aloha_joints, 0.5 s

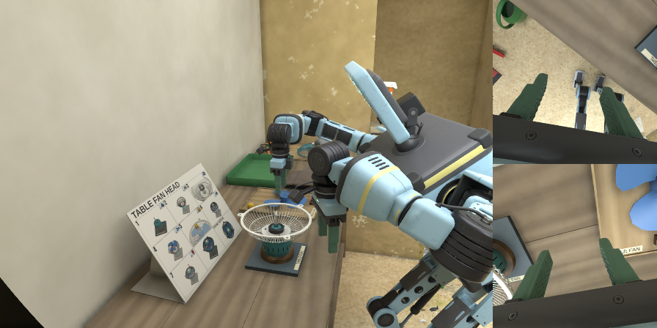R joints 143 48 -96 108 106 -95 86, 485 -233 160, 1 0 -100, -45 -89 0, 59. L joints 143 50 -85 107 -70 107 -120, 464 251 222, -1 0 -100, 0 -100 0, 66. Torso joints 336. Base. Camera 710 975 692, -8 -94 -33, -99 10 -6
[2.493, 0.879, -1.476, 1.862, -1.223, 1.860, -2.097, 0.60, 2.501, 0.842, -1.682, 1.882, 1.852, -1.655, 1.505, 0.54, 0.336, 0.000, 0.000, 0.000]

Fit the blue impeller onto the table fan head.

[2.491, 0.880, -1.477, 1.864, -1.224, 1.859, -2.096, 0.60, 2.448, 1.177, -1.721, 1.998, 1.741, -1.656, 1.162, 0.54, 0.337, 0.000, 0.000, 0.000]
